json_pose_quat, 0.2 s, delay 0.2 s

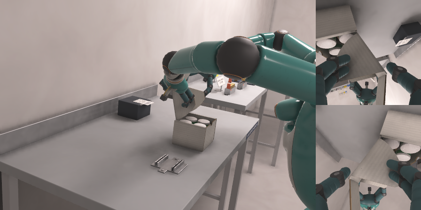R 526 -144 1054, 31 70 -64, -93 9 -36, 66, tips 0 -41 146, 12 40 146, -12 44 146. L 544 16 1055, 13 -76 -64, 93 -12 33, 64, tips 0 41 145, 12 -39 146, -12 -42 147. Base. Camera 227 1154 1355, 31 -91 -28, -93 -35 9
{"right": {"position": [0.526, -0.144, 1.054], "rotation": [0.401, -0.661, 0.619, 0.141], "gripper": 0.066, "thumb": [0.000, -0.041, 0.146], "index": [0.012, 0.040, 0.146], "middle": [-0.012, 0.044, 0.146]}, "left": {"position": [0.544, 0.016, 1.055], "rotation": [0.379, 0.723, 0.544, -0.196], "gripper": 0.064, "thumb": [0.000, 0.041, 0.145], "index": [0.012, -0.039, 0.146], "middle": [-0.012, -0.042, 0.147]}, "base": [0.000, 0.000, 0.000]}

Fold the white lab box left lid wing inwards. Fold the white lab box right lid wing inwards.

{"right": {"position": [0.530, -0.144, 1.052], "rotation": [0.337, -0.654, 0.649, 0.194], "gripper": 0.080, "thumb": [0.000, -0.047, 0.146], "index": [0.012, 0.046, 0.146], "middle": [-0.012, 0.052, 0.146]}, "left": {"position": [0.549, 0.012, 1.052], "rotation": [0.319, 0.714, 0.579, -0.230], "gripper": 0.079, "thumb": [0.000, 0.047, 0.145], "index": [0.012, -0.047, 0.146], "middle": [-0.012, -0.052, 0.146]}}
